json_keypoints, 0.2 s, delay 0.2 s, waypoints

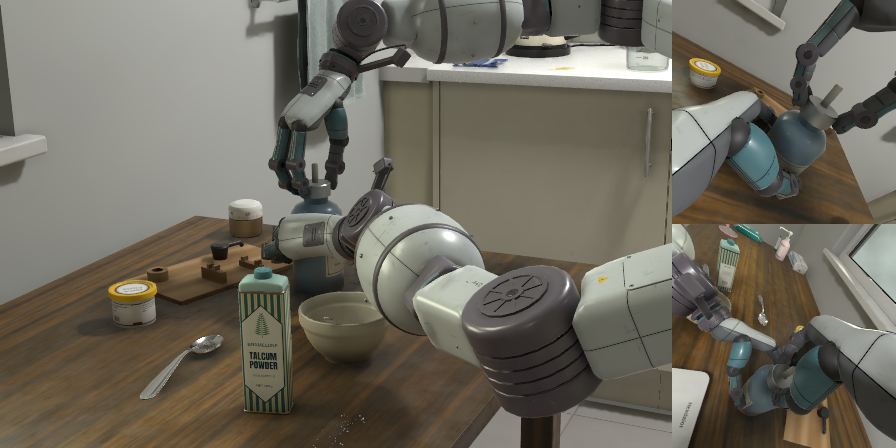R 735 -554 173, -1 0 -100, 79 61 -1, 37, tips 21 29 153, 34 87 154, 8 86 154. L 734 -549 68, -11 -86 -49, -99 12 1, 73, tips 21 -12 153, 29 -104 155, 6 -106 154. Base. Camera 731 1072 585, -2 -96 -28, -100 2 -3
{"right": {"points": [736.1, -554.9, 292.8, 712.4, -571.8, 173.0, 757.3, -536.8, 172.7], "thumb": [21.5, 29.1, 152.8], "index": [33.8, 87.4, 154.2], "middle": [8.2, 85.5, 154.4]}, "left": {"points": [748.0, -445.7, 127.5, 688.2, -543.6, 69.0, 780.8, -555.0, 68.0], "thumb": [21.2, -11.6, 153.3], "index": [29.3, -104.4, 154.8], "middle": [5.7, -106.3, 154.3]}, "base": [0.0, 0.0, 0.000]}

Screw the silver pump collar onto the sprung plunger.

{"right": {"points": [735.7, -554.5, 292.5, 717.6, -566.4, 172.6, 751.8, -542.2, 172.3], "thumb": [23.8, 56.9, 144.8], "index": [31.9, 71.9, 150.3], "middle": [8.1, 72.3, 150.1]}, "left": {"points": [748.5, -445.9, 127.3, 695.8, -544.6, 68.8, 774.0, -554.4, 67.8], "thumb": [22.5, -31.8, 151.8], "index": [29.2, -92.8, 154.1], "middle": [6.0, -99.0, 153.7]}, "base": [0.4, 0.2, 0.000]}
